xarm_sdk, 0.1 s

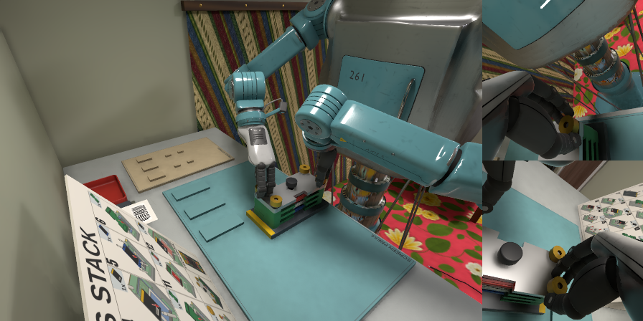R 453 -25 98, 0 0 -100, 45 89 0, 22, tips 16 28 124, 24 65 125, 6 65 126. L 314 29 99, 0 0 -100, 86 51 0, 23, tips 16 -28 124, 24 -65 126, 6 -66 125. Base. Camera 752 323 443, -49 -70 -52, -82 57 0
right.set_servo_cartesian([453.1, -24.5, 98.2, -179.8, -0.1, 153.2])
right.set_gripper_position(195)
right.move_thumb(15.8, 28.2, 124.0)
right.move_index(24.3, 65.0, 125.2)
right.move_middle(5.7, 65.5, 125.6)
left.set_servo_cartesian([313.9, 29.2, 98.6, 179.8, 0.1, 120.8])
left.set_gripper_position(200)
left.move_thumb(15.5, -27.9, 124.2)
left.move_index(24.4, -65.3, 125.8)
left.move_middle(6.4, -65.7, 124.9)
base.move(0.0, 0.0, 0.0)

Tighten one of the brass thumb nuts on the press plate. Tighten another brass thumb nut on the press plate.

right.set_servo_cartesian([454.1, -25.1, 98.4, -179.8, -0.1, 181.7])
right.set_gripper_position(227)
right.move_thumb(15.4, 26.4, 124.1)
right.move_index(24.3, 67.1, 125.1)
right.move_middle(5.4, 67.2, 125.6)
left.set_servo_cartesian([313.8, 30.2, 98.6, 179.8, 0.1, 149.8])
left.set_gripper_position(235)
left.move_thumb(15.7, -26.1, 124.2)
left.move_index(24.4, -67.1, 125.9)
left.move_middle(6.6, -68.2, 124.9)
